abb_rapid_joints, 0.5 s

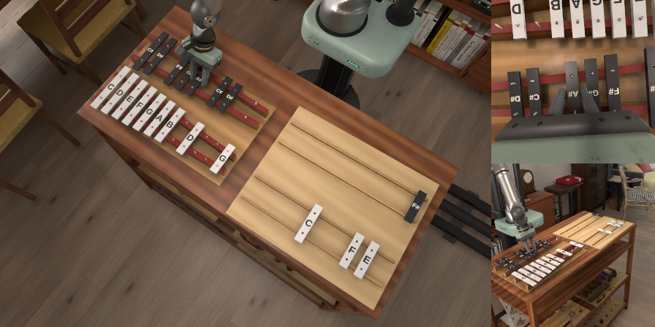R joints 53 28 25 119 0 18 -34, 484 -231 914, 34 1 -94, 3 -100 0, 31. Torso joints 522. Base. Camera 904 278 1942, -26 -21 -94, -59 81 -2
MoveAbsJ [53.3,28.0,24.8,119.4,-0.2,18.2,-34.4], vmax, fine, tool0;
g_MoveTo 30.6;
Set_torso [522.1];
Set_base [0.0,0.0,0.0];

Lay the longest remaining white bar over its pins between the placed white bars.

MoveAbsJ [53.7,26.4,25.4,119.1,0.4,19.9,-34.3], vmax, fine, tool0;
g_MoveTo 28.9;
Set_base [0.0,-0.1,0.0];
